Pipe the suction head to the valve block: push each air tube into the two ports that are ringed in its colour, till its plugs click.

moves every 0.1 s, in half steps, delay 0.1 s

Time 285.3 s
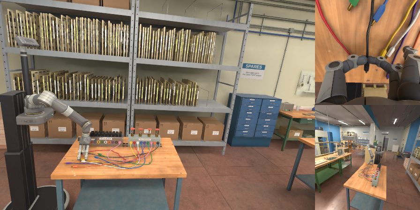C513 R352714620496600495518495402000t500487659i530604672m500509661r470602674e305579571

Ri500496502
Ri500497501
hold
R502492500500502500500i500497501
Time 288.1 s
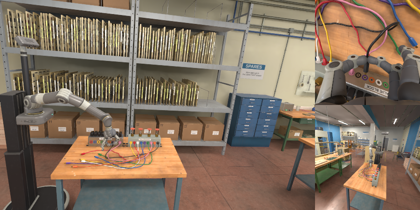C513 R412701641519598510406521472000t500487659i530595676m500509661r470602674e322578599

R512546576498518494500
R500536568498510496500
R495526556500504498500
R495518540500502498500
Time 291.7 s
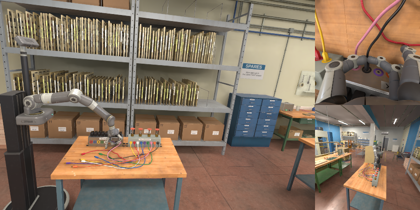C513 R413712669524597501404524487000t500487659i530599674m500509662r470606671e330582629

R494498518t500516489i500498501m500474482r500502498
R496498508i500498501
R496498500i500498501
R498498496500502500500
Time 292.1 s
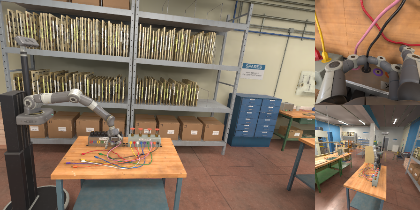C513 R413712669524597502404524486000t500487659i530597676m500509662r470603673e330582628

R500498496r500505497
R500498496i500499500
R500498496t500515490i500498500m500476483
Rt500513492m500479487r500502499
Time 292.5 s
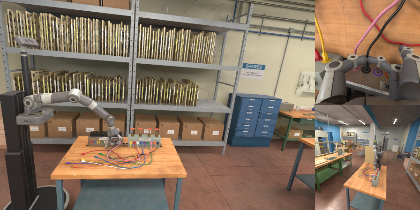C513 R413712668524597501404524487000t500487659i530595676m500509662r470606671e330582628

Rt500514491m500477485
Rt500514490i500501500m500477484
R500498498t500509493i500509496m500484488r500505496
R500498500t500500497i500520489m500498495r500512491
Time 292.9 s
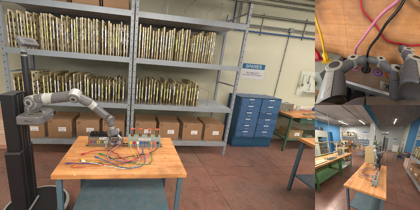C513 R413712668524597501404524487000t500487659i530595676m500509662r470607671e330582628

R500498502t500493499i500523487m500508498r500511492
R500494502t500492499i500519487m500510499r500511491
R496478492i500513490m500510501r500505496
R491462480m500505500r500504497
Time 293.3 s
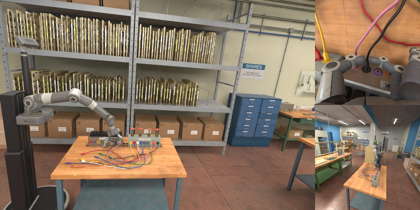C513 R413711668524597501404524487011t500481658i530619662m500516660r470619662e330582628

R483454468500496500500t500499500m500501500r500505495
R473458461500490502500r500505495
R459474455500478506500
R445488449500470508500r500503497
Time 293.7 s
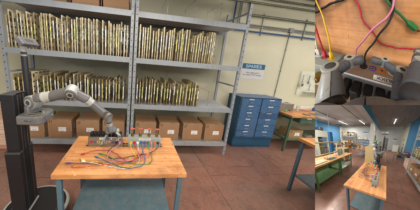C513 R408701661524597502405524482016t500479658i530624657m500519660r470620661e327572622

R437496442502466508500
R436498440502464508500r500503497
R433498440500462508500r500503497
R433498442498462508500r500503497
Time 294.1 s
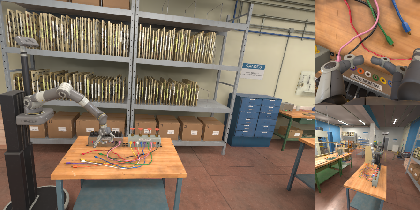C513 R394700649517598508412519457016t500479658i530624657m500519660r470619662e321568605

R433498442498464508500r500503497
R433498442498464508500r500503497
R433498442498464508500r500504496
R433498442498464508500
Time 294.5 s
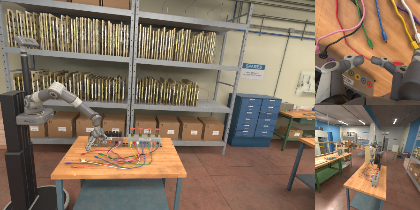C513 R379700636510599509427514433016t500479658i530624657m500519660r470616665e313565590

R433498442496464506500r500506495
R433498442496464506500
R433498442496464506500
R433498442496464506500r500505496
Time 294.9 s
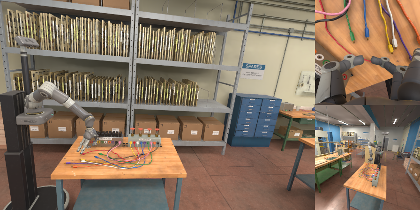C513 R364699623503600508448509415016t500479658i530624657m500519660r470618663e303563578

R433498444494462506500r500505496
R433498444494464506500r500505496
R433498442494464506500r500504496
R433498442494464504500e449490467
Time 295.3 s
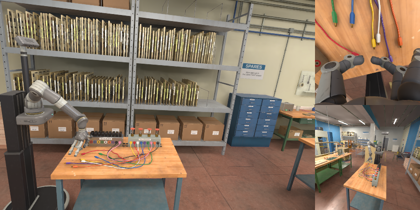C513 R349699610498600504474504404016t500479658i530624657m500519660r470622659e293560569

R433498442494464504500e447490467
R431496444494464504500e449486473
R433496444492464502500e449484477
R437498446492466502500
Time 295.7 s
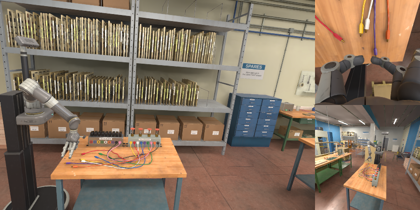C513 R334698597496600499502499400016t500479658i530624657m500519660r470624657e282558562

R449500459494474502500
R465500471496482502500
R482500486498490502500
hold
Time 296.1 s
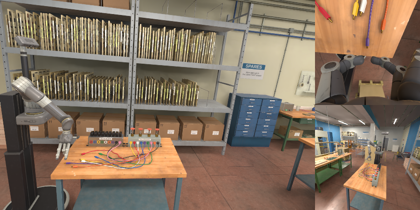C513 R324698589496600494520495402016t500479658i530624657m500519660r470624657e272555559

R500500500
hold
R502502500
R514520500500498500500
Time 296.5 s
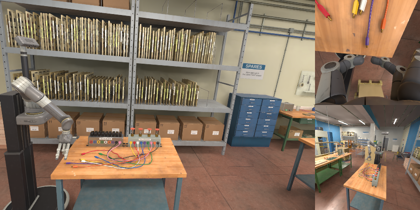C513 R324698589496600494521495402016t500479658i530624657m500519660r470624657e272555558

R530544503500492500500
R548566503500488500500e548570485
R552580503500488500500e554586487
R536578503500492498500e542574491
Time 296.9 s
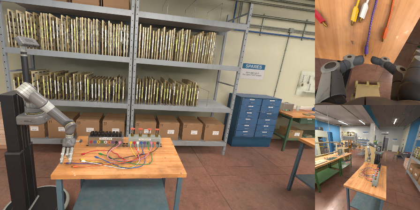C513 R332709589495600494527495404016t500479658i530624657m500519660r470624657e279564557

R516568502500496498500e530558495
R506550502e518538496
R502532500e512528498
R500516500
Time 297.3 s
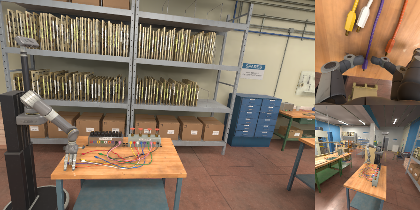C513 R335723590496600494530496405016t500479658i530624657m500519660r470624657e287578555

hold
hold
Rt500504500m500496500
Rt500505500m500495500
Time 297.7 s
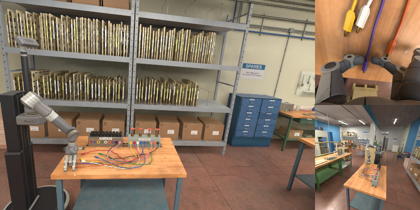C513 R335724590496600494530495405016t500479658i530624657m500518660r470624657e287579555

Rm500495500
R500500500t500504500m500495500
Rt500504500m500495500
Rm500495500
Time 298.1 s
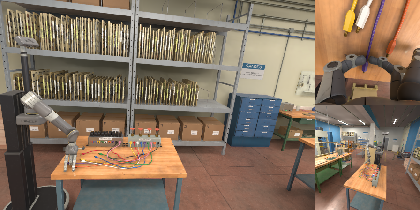C513 R335724590496600494530495405004t500484658i530624657m500512660r470624657e287579555

Rt500504500m500495500
Rt500504500m500495500
Rt500505499m500494499
Rt500501498m500497498
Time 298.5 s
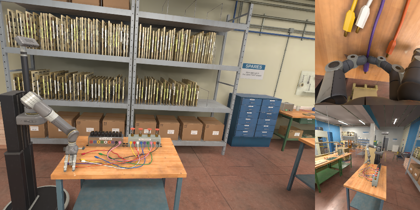C513 R335724590496600494530495405000t500487659i530624657m500509662r470624657e287579555

Rt500507495i500497503m500488493r500497503
Rt500512492i500493506m500480487r500493506
Rt500516489i500493506m500475482r500493506
Ri500492506r500492506
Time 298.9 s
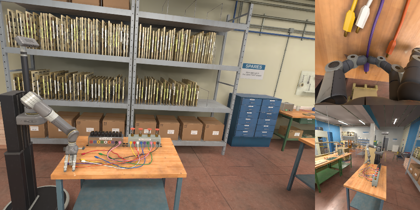C513 R335724590496600494530495405000t500487659i530620661m500509661r470620661e287579555

Rt500516490i500492506r500492506
Ri500492506r500492506
R500496500i500492505r500492505
R500480500i500493505r500492505
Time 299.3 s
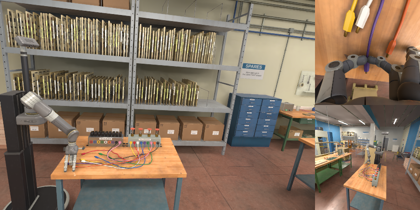C513 R335724590496600494530495405000t500487659i530611668m500509661r470611668e287579555

R500462502i500494504r500492505
R500454500i500495503r500492505
R500460500i500500499r500493503
R500476500i500500499r500496502
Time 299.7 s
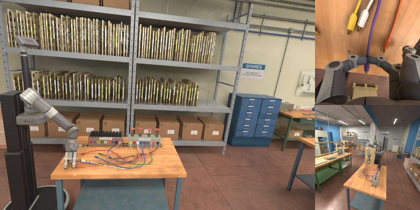C513 R335716590497600494530495405000t500487659i530603673m500509661r470601674e285573556

Ri500498501r500497501
Ri500494503r500496501
Ri500494503
Rr500498501
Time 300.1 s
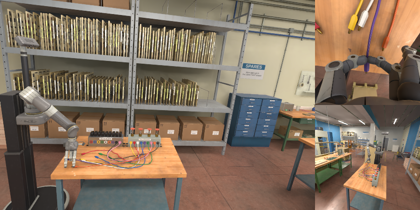C513 R335714590496600494530495405000t500487659i530600674m500509661r470595676e284571557

R500496500i500496502
R504476500500504500500i500496502e490488500
R512452502502508500500
R528442503504520500500
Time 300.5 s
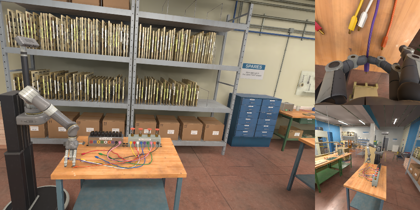C513 R336711590496600494528496404000t500487659i530596676m500509661r470595676e283570557

R544442505506530500500i500499500
R554448505506536500500
R556450507506538500500
R554452507508536500500
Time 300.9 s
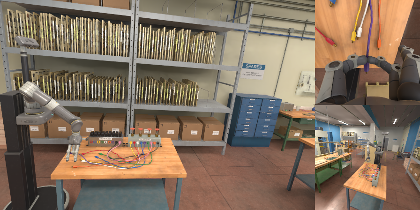C513 R346698591496600499505499400000t500487659i530594677m500509661r470594676e283563560

R554452505508536498500e504492508
R554452505506538498500e506490510
R552454507506538498500
R554458511506536498500
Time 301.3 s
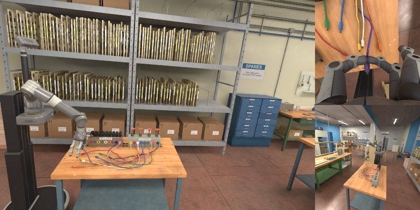C513 R358687592497600506476505403000t500487659i530594676m500509661r470594676e284560562

R554464513506536496500
R553472521504536496500
R553482529504536496500
R555494539504536494500
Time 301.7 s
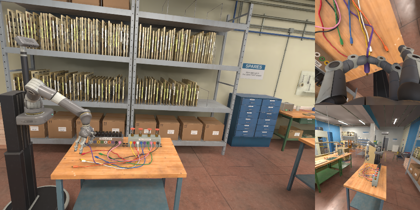C513 R370680596501600510450509414000t500487659i530594676m500509661r470594676e288557567

R555504545504536494500
R555516553504538494500
R556524561504538494500
R558536570504536494500
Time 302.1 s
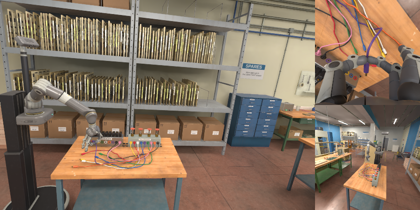C513 R382682607508599512428514432000t500487659i530594676m500509661r470594676e297558574

R556544575502534492500
R554550579502536492500
R554550581502536494500
R552552581500534494500
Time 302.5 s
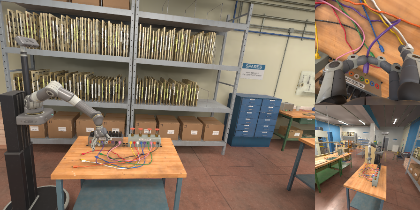C513 R395692624515598511413519455000t500487659i530594676m500509661r470594676e310563587

R548552583500532492500
R538550589500528492500
R524548589498522494500
R512544584498516496500
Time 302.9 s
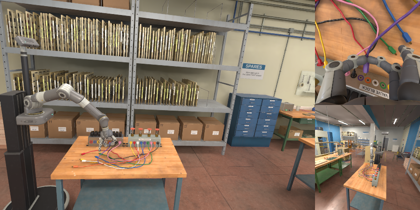C513 R404703643521597508405523476000t500487659i530594676m500509661r470594676e321569605

R502538574500510496500
R496528560500506498500
R493520546500504498500
R495512526
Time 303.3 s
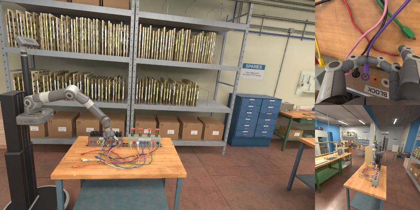C513 R405711658523597506404524484000t500487659i530594676m500509661r470594676e327574621

R498504510
hold
hold
hold
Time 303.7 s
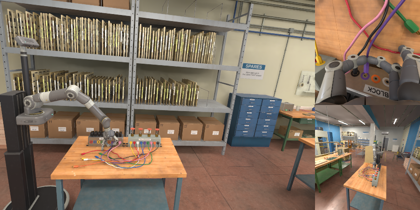C513 R405712660524597506404525484000t500487659i530594676m500509661r470594676e327574624

R500500502496502500500
R500502504494506500500
R500504508494506500500
R500504508492506500500
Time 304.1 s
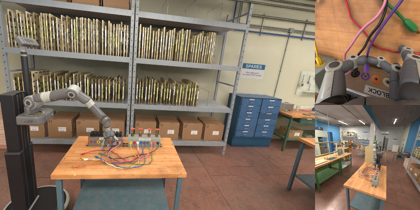C513 R404713661524597502404524486000t500487659i530594676m500509661r470594676e327574627

R500502504492506500500
R500502506494504500500
R498502508496502500500
R498500508
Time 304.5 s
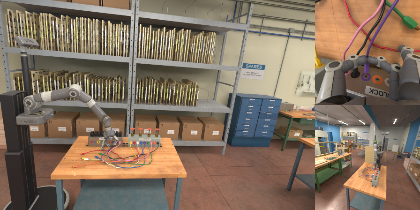C513 R404713662524597497404524488000t500487659i530594676m500509661r470594676e328574633

R500500510
R500500510
R498500508
R498500508
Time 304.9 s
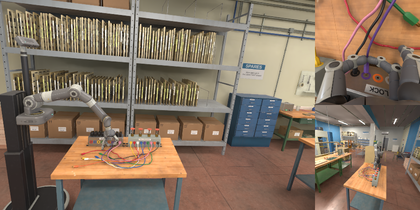C513 R404713664524597496404524488000t500487659i530594676m500509661r470594676e328574636

hold
hold
hold
R498492510504498500500t500512492i500499500m500480487r500499500
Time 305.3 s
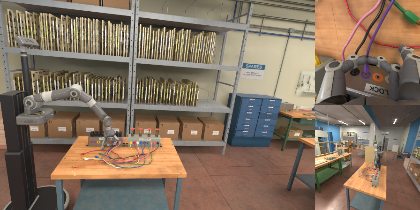C513 R404713665524597496404524488000t500487659i530594676m500509661r470594676e328574636

R496486516508494500500t500510494m500483490
R495488520508494500500t500508495i500501500m500486492r500501499
R497494526t500507496i500506497m500488493r500506497
R497498528t500508495i500509496m500487492r500509496
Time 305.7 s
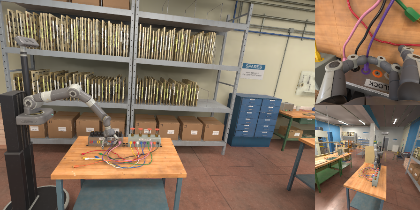C513 R403712666524597501404524487000t500487659i530595676m500509662r470594676e327573633

R495498534i500510495r500510495
R493498538t500509494i500508496m500486491r500508496
R495498540m500485491
R493498540t500510494m500484490
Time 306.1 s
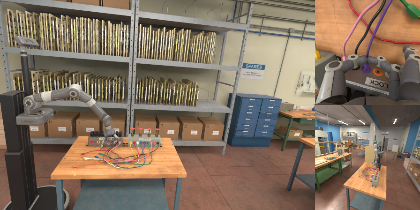C513 R404712668524597501404524486000t500487659i530605671m500509662r470604672e327573634

hold
R495496528t500511493i500499500m500483489r500501500
R496496516m500482489r500499500
R498496506i500498501m500481488r500498501
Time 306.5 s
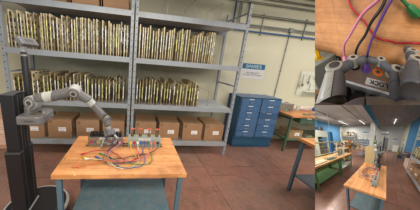C513 R404712668524597501404524486000t500487659i530605671m500509662r470606671e328573634

R500498500t500512492m500481487r500498501
R500498496i500498501m500480487r500499501
R500498494t500513491i500498502m500479486r500498501
R500498494i500497502r500497501
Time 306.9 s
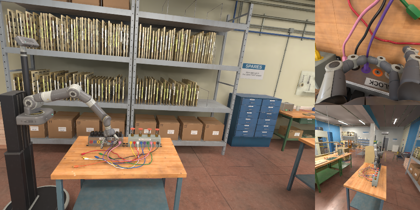C513 R403712667524597502404524486000t500487659i530603672m500509662r470603672e327573633

R500498494t500514491i500497502m500478485r500497501
Ri500497501m500477484r500498501
Rt500515490i500497501r500498501
hold
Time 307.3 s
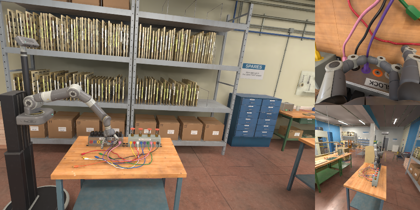C513 R403712667524597501404524486000t500487659i530600674m500509662r470600674e327573632

R500498498t500510493i500506497m500484488r500505497
R500498500t500500497i500515491m500498495r500515491
R500498500t500493498i500523484m500508498r500521486
R498494502t500492499i500519487m500510499r500519487
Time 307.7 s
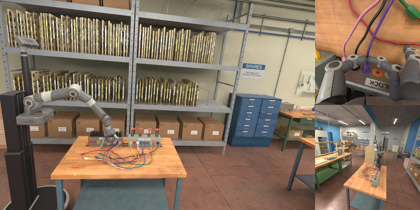C513 R404712667524597501404524486000t500487658i530609669m500509660r470609669e327573633

R496478492t500492500i500512491m500511501r500512491
R493462480t500496501m500505501
R487454468500496502500m500501500
R481458462500492502500
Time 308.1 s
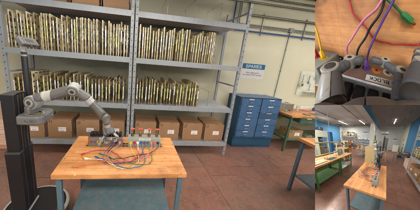C513 R402706664524597501404524486017t500479658i530624658m500519660r470624658e326569631

R475472453500482504500
R467488449500472506500
R461496441502468506500
R460498439502466508500
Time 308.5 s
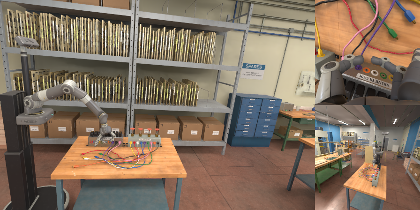C513 R396701654521598505407521471017t500479658i530624657m500519660r470624657e322563619

R460498439500464508500e478500423
R459498441498464508500e476500429
R459496441498464506500e474504427
R458498439498464506500e472506429
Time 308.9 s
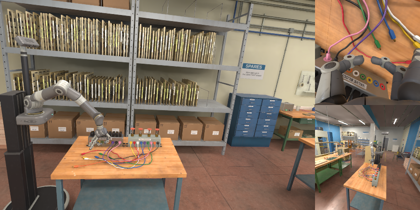C513 R387700641514599508417516446017t500479658i530624657m500519660r470624657e317562602

R458498439498466508500e470508435
R460498439498466508500e470508439
R459498441498466506500
R460498439498464506500
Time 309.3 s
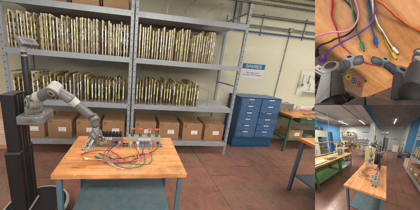C513 R378699627507599509434512425017t500479658i530624657m500519660r470624657e310563587

R457498441496464506500
R457498441496466506500
R459498441496466504500
R458498439494464504500
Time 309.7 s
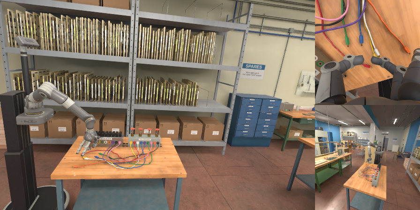C513 R368699614501600508457507410017t500479658i530624657m500519660r470624657e303563577

R460498439494464504500
R459498441494466506500
R457498441494466504500
R459496441494466502500
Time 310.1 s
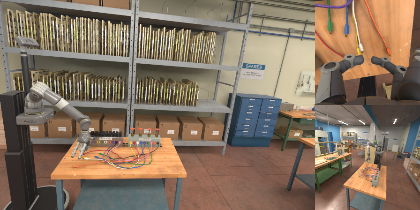C513 R359698600497600503483502402017t500479658i530624657m500519660r470624657e295563569

R457496441494466504500
R457498441494466504500
R457500443494466502500
R459498445494468500500
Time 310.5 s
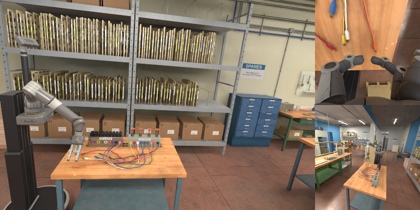C513 R350698587496600497510498400017t500479658i530624657m500519660r470624657e286562563

R469498455494474500500
R479498469496482502500
R490498486498492502500
hold
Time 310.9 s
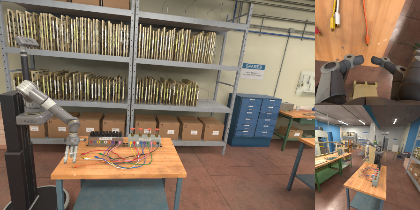C513 R343698578496600494527495404017t500479658i530624657m500519660r470624657e279560559

R500500500500500500500
hold
hold
R518522504500492500500e514526494
R536546509500484500500e534552493
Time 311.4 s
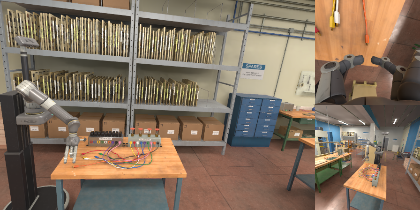C513 R344698578496600493528495404017t500479658i530624657m500519660r470624657e279560559

R552566515500478500500e548570495
R558578515500476500500
R542580511500482500500
R522572507500490498500
